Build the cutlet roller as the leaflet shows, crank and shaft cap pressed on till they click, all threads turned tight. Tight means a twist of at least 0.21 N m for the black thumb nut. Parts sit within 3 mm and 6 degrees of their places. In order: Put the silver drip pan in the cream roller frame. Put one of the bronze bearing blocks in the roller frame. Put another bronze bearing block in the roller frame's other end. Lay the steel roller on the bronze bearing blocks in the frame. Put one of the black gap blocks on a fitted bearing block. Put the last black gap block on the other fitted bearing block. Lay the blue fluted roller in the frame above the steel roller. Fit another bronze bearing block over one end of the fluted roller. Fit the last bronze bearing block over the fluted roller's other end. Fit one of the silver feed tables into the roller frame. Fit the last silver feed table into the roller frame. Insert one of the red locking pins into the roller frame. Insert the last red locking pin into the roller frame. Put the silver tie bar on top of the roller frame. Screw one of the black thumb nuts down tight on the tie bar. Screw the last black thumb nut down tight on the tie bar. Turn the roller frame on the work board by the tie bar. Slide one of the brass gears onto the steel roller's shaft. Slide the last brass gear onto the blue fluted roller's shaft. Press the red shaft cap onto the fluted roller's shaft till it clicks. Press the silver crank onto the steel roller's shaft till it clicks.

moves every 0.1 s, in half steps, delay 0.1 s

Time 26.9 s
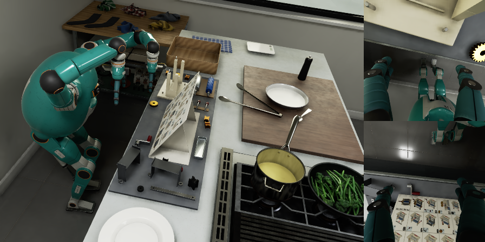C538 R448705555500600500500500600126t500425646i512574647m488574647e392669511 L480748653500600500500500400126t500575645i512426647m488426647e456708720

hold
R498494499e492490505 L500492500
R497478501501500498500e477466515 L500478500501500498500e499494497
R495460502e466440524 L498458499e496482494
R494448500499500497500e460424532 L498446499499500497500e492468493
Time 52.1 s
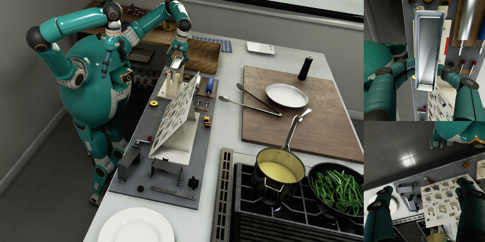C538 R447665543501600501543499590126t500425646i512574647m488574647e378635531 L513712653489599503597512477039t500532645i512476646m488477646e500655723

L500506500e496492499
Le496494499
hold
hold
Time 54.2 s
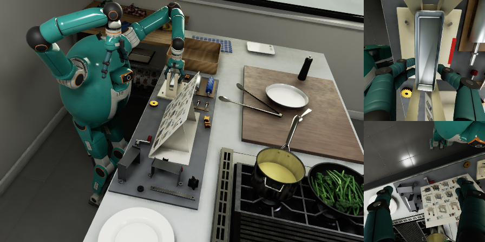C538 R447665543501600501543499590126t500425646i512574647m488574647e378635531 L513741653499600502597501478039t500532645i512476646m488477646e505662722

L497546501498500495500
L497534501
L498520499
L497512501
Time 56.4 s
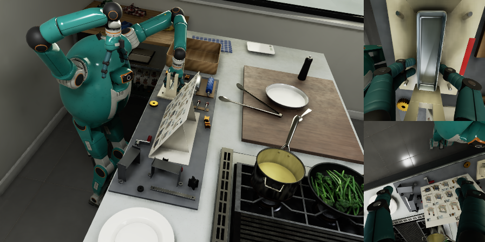C538 R447665543501600501543499590126t500425646i512574647m488574647e378635531 L512753653491600504597509478047t500537645i512474646m488474646e509667719

Lm500494500
L500494500t500503501
L500480500i500498501e494488500
L500460500e487480506
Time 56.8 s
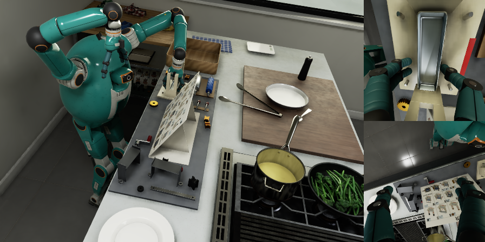C538 R447665543501600501543499590126t500425646i512574647m488574647e378635531 L512753653491599504597510478058t500541645i512467646m488466646e509667719

L500442500t500497500e484478509
L502432501t500494500e483480511
L502428501t500494500e482478508
L502424501
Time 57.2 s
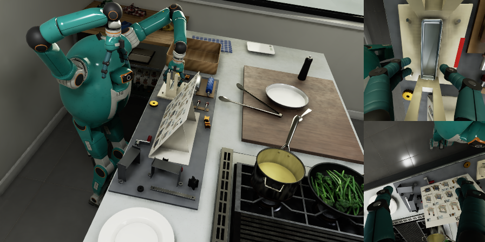C538 R447665543501600501543499590126t500425646i512574647m488574647e378635531 L512742653490599504597510477057t500540646i512465647m488466646e506663721

L500426500
L501426498
L501426498
L502428501502500501500
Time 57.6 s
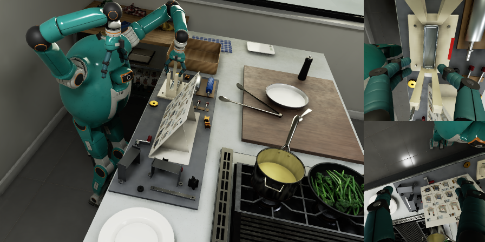C538 R447665543501600501543499590126t500425646i512574647m488574647e378635532 L512725653490599503597510477054t500536646i512465647m488466646e502658723

L500434500
L500452500
L500468500
L500486500
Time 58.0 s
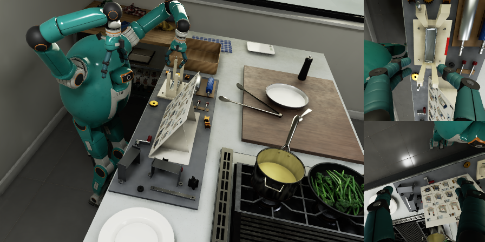C538 R447665543501600501543499590126t500425646i512574647m488574647e378635532 L512711653490599504597510477054t500536646i512465647m488466646e500655723

L501494498
hold
hold
hold
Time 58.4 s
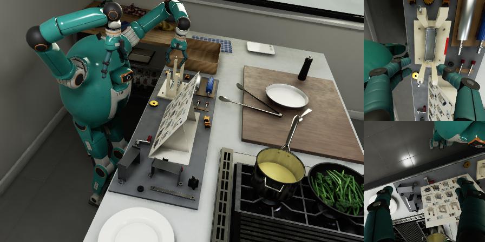C538 R447665543501600501543499590126t500425646i512574647m488574647e378635532 L512709653490599504597511477054t500536646i512465647m488466646e500654722

L515506506498492499500t500495500i500505500m500504501
L531512514499484497500
L554520522497474497500t500495500i500506500m500505501e496510516
L574528530495464496500t500495500i500505500m500505500e496514516
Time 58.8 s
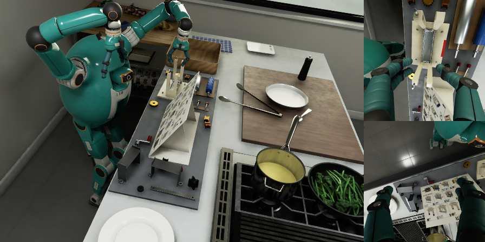C538 R447665543501600501543499590126t500425646i512574647m488574647e378635532 L517711655491600503598510485046t500532646i512469647m488469647e500656723

L593534536496454494500t500495499i500504499m500503499
L607538544496446494500t500497500m500503500
L613542546494444493500t500499500i500501500
L615542547494444493500m500501500
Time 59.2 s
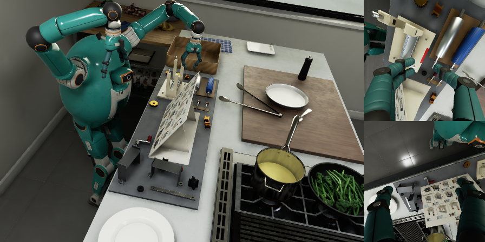C538 R447665543501600501543499590126t500425646i512574647m488574647e378635531 L538718663494600496598507521037t500527645i512473646m488473647e500660727

L614540544493444495500
L612542543491444497500
L601538539491450497500e520514482
L586532534493456495500
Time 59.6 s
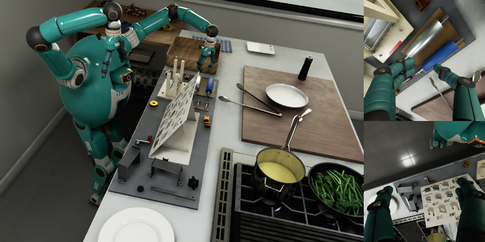C538 R447665543501600501543499590126t500425646i512574647m488574647e378635531 L562727672499599488581508558037t500527646i512473647m488474647e504665725

L562520523495468496500
L538514514496480499500
L519506505
L506502500501498498500
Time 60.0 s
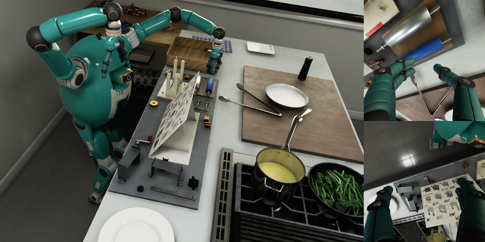C538 R447665543501600501543499590126t500425646i512574647m488574647e378635531 L574731677503599485567510573037t500527646i512473647m488474647e508667721

hold
hold
B500500499
B499502491
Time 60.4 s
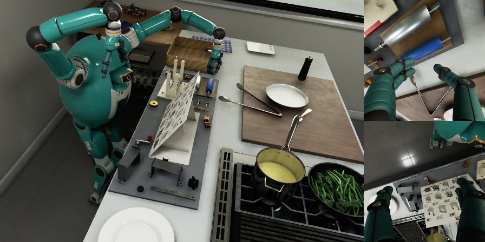C538 R447665543501600501543499590126t500425646i512574647m488574647e378635532 L574731677503599485567509574037t500527646i512473647m488474647e508667721

B497506477
B495510460
B494513447
B493515437
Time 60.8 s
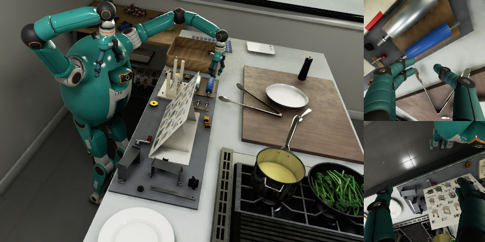C538 R439665543501600501550499586126t500425646i512574647m488574647e372635536 L578731666502599485573509567037t500527646i512473647m488474647e513667717

B492516432
B492516432
B493515437
B494513446
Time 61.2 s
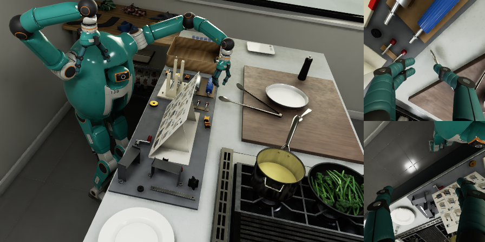C538 R421665548501600500567499575126t500425646i512574647m488574647e354635554 L581731640499599485585509551037t500527646i512473647m488474647e528667703

B495510458
B497506474
B499502488
B498502489
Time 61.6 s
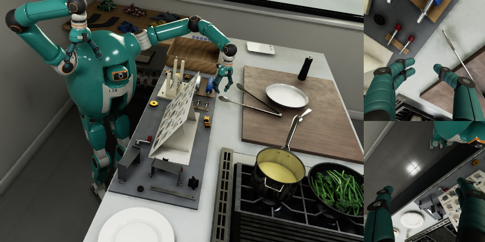C538 R412665551501600500574499567126t500425646i512574647m488574647e344635567 L581731625497599485591509542037t500527646i512473647m488474647e537667692

B495504477
B492507460
B489509446
B488511436
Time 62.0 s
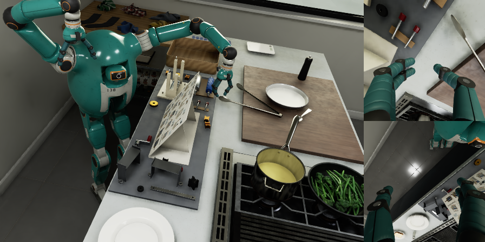C538 R404665555501600500580499560126t500425646i512574647m488574647e339635574 L579731614496599486594509534037t500527646i512473647m488474647e539667686

B487512432
B487512432
B488511437
B490510446
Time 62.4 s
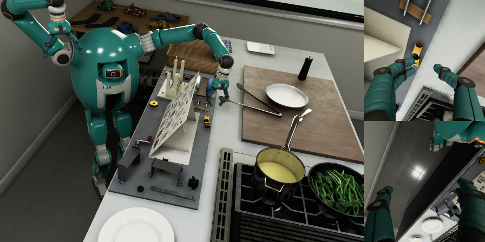C538 R386665566501600500590499543126t500425646i512574647m488574647e326635598 L569731589493599487599509514037t500527646i512473647m488474647e545667668

B492508459
B495505474
B498501490
hold
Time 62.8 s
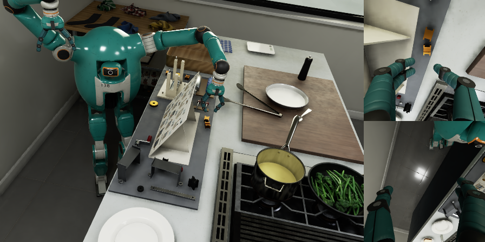C538 R377665574501600500595499533126t500425646i512574647m488574647e321635615 L562731577492599487600509503037t500527646i512473647m488474647e547667655

hold
hold
hold
hold
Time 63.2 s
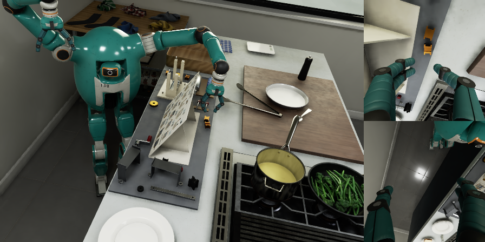C538 R377665574501600500594499533126t500425646i512574647m488574647e321635615 L562731577492599487600508503037t500527646i512473647m488474647e547667655

hold
hold
L500508500
L501518503
L500534504
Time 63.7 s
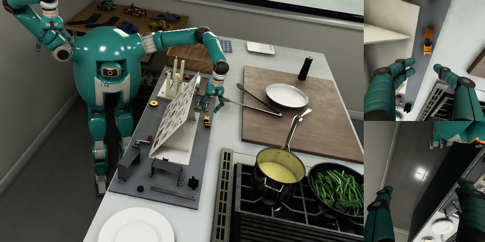C538 R377665574501600500594499533126t500425646i512574647m488574647e321635615 L562732577492599487600508503037t500527646i512473647m488474647e547667655

L502546507
L502550507500498500500
L502548505
L500536504
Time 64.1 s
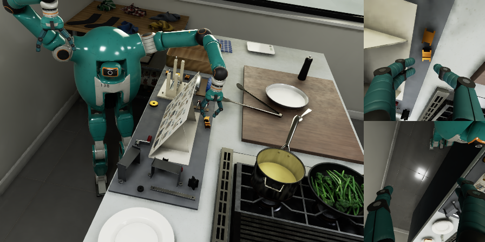C538 R377665574501600500594499533126t500425646i512574647m488574647e321635615 L562742578492599487600509504037t500527646i512473647m488474647e548670656

L501522503
L502510501
hold
L500502500
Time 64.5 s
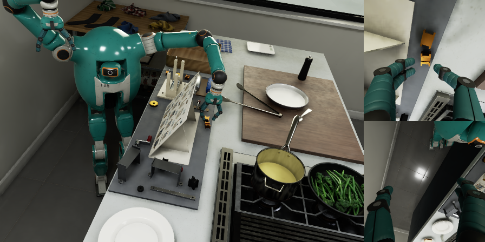C538 R377665574501600500594499533126t500425646i512574647m488574647e321635615 L562746578492599487600508504037t500527646i512473647m488474647e549672656

hold
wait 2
L500504500
L500508500
L500516500
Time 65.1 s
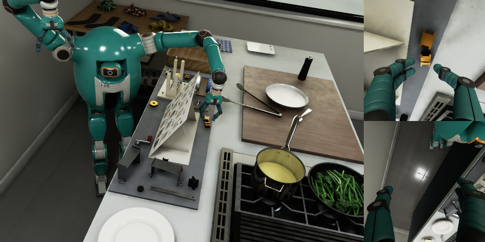C538 R377665574501600500594499533126t500425646i512574647m488574647e321635615 L562747578492599487600508504037t500527646i512473647m488474647e549672655

L500522500
L500526500499500502500
L500526500
L500526500
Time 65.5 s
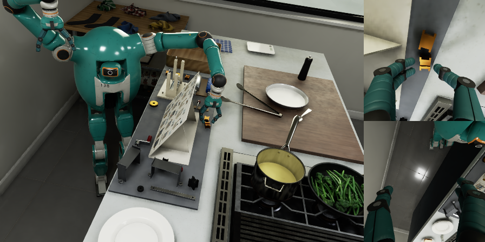C538 R377665574501600500594499533126t500425646i512574647m488574647e321635615 L563752578491599487599509504037t500527646i512473647m488474647e549674655

L500524500
L500518500
L500510500
L500504500
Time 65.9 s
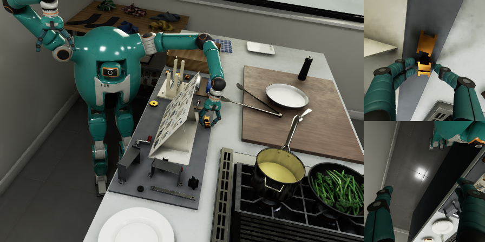C538 R377665574501600500594499533126t500425646i512574647m488574647e321635615 L563756578491599487599509504037t500527646i512473647m488474647e549676654

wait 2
Lt500495500i500505500m500505500
hold
Lt500495500i500506500m500505500
Lt500495500i500506500m500505500
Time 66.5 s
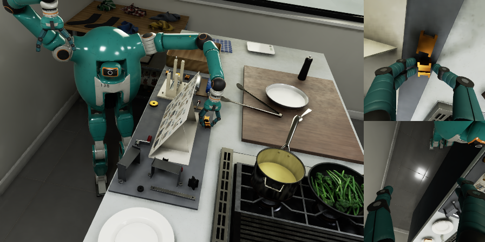C538 R377665574501600500594499533126t500425646i512574647m488574647e321635615 L563757578491599487599509504031t500524646i512476647m488477647e549676654

Lt500495500i500506500m500505500
Lt500495500i500506500m500505500
Lt500499500i500502500m500501500
Lt500493497i500506497m500505498
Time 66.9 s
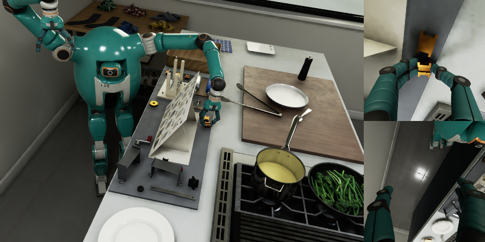C538 R377665574501600500594499533126t500425646i512574647m488574647e321635615 L562757578491599487599509504022t500520646i512481648m488481647e549676654

Lt500486494i500511495m500510496
Lt500482492i500514494m500513495
L500498500
L500494500
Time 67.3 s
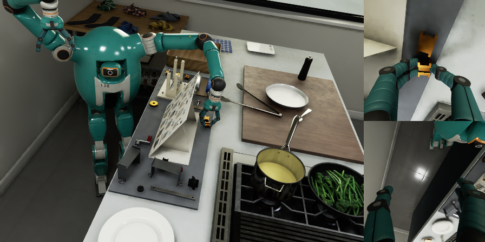C538 R377665574501600500594499533126t500425646i512574647m488574647e321635615 L563757578491599487599509504020t500519645i512482646m488482646e549676654

L500484500
L500470500
L501452498
L501432498
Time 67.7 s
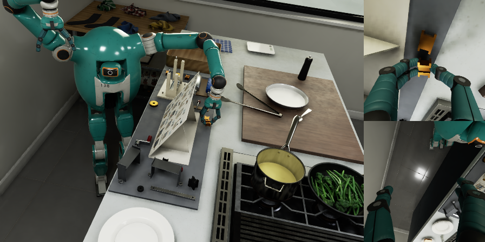C538 R377665574501600500594499533126t500425646i512574647m488574647e321635615 L563752578491599487599509504020t500519645i512482646m488482646e549675655

L501420498e492470510
L500420500e491468507
L500434500
L500452500
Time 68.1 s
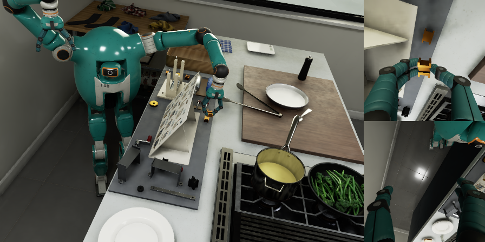C538 R377665574501600500594499533126t500425646i512574647m488574647e321635615 L563736578491599487599509504020t500519645i512482646m488482646e548669657

L500470500
hold
hold
hold
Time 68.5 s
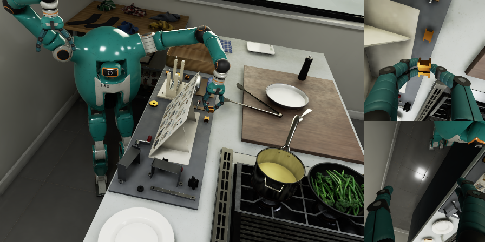C538 R377665574501600500594499533126t500425646i512574647m488574647e321635615 L563731578491599487599509504020t500519645i512482646m488482646e547667657

B500500503
B501499511
B502498522
B503497534
B504496544
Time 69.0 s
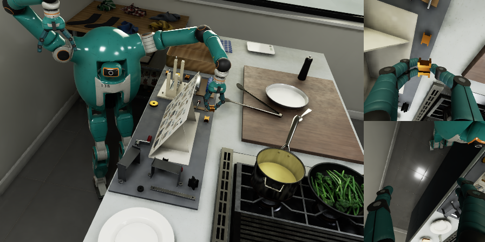C538 R380665572501600500593499536126t500425646i512574647m488574647e322635611 L565731583492599487599509508020t500519645i512482646m488482646e547667661

B505495554
B506495562
B507494568
B507494573
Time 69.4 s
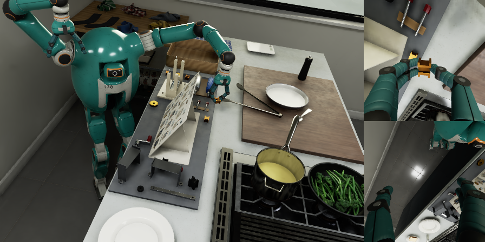C538 R393665565501600500587499550126t500425646i512574647m488574647e330635595 L574731604494599486597509523020t500519645i512482646m488482646e545667679

B507493577
B507493579
B507493578
B507494575
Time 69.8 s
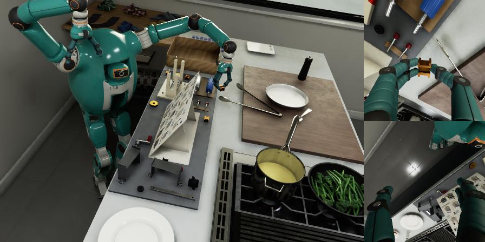C538 R414665558501600500573499568126t500425646i512574647m488574647e346635573 L582731638497599484589509544020t500519645i512482646m488482646e536667703

B507494570
B506495565
B505495558
B505496549
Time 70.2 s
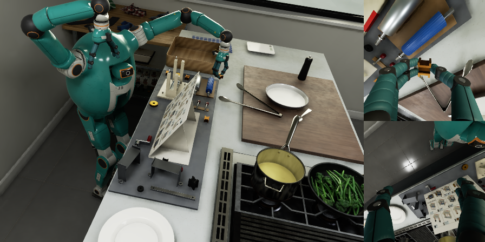C538 R435665557501600501557499583126t500425646i512574647m488574647e365635556 L582731670501599484577509563020t500519645i512482646m488482646e522667725

B504497539
B502498528
B501498517
hold
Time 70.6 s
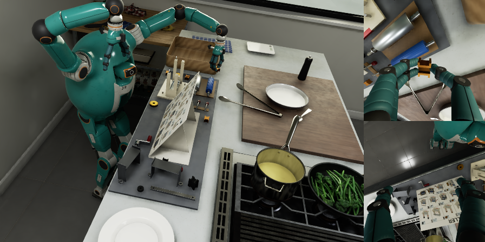C538 R447665558500600501546499589126t500425646i512574647m488574647e378635549 L579731689503599484569510572020t500519645i512482646m488482646e513667735

hold
hold
hold
hold
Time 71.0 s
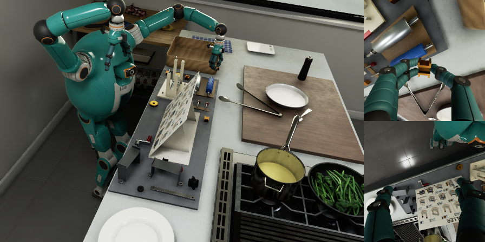C538 R448665558501600501545499589126t500425646i512574647m488574647e379635548 L578731690503599485568509572020t500519645i512482646m488482646e512667736

hold
L494496498500508500500
L486492497503516499500
L474484495503530497500
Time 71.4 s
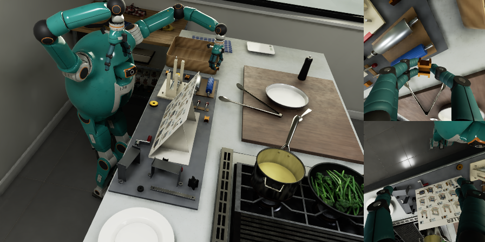C538 R448665558501600501545499589126t500425646i512574647m488574647e379635548 L577730690502599485571509570020t500519645i512482646m488482646e512667736

L464478493505542498500
L456474492506552496500
L449470488506560496500
L448470490505564498500
